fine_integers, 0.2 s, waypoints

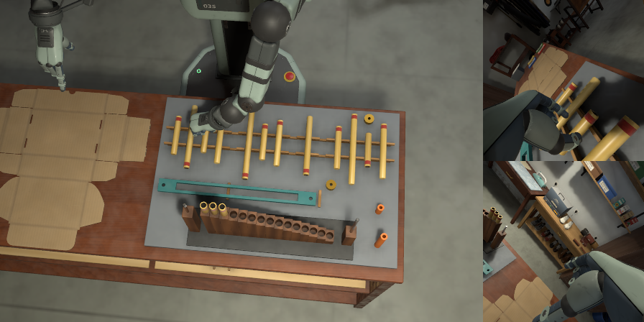R 488 -280 534, 0 0 -100, 100 0 0, 60, tips 13 -11 103, 13 88 104, 5 37 63, -9 34 56. L 419 -41 63, 1 0 -100, 1 100 0, 18, tips 13 -18 104, 13 -60 105, 5 -37 62, -8 -34 55. Base. Camera 1064 211 1664, -33 -8 -94, -10 99 -5
48771,-27963,53420,-22201,-22190,-3,6026,1268,-1059,10322,1280,8757,10433,511,3695,6252,-860,3356,5595,41858,-4074,6253,98,31303,-76,1773,1269,-1823,10438,1293,-6025,10546,540,-3688,6212,-847,-3378,5529,0,0,0

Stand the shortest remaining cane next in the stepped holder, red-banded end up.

48857,-27919,53386,-22202,-22194,26,6000,1251,-1032,10330,1267,8902,10419,514,3694,6241,-862,3355,5584,41950,-4055,4694,89,31409,-114,1776,1282,-1800,10440,1290,-5939,10542,525,-3699,6172,-845,-3350,5466,-10,23,0
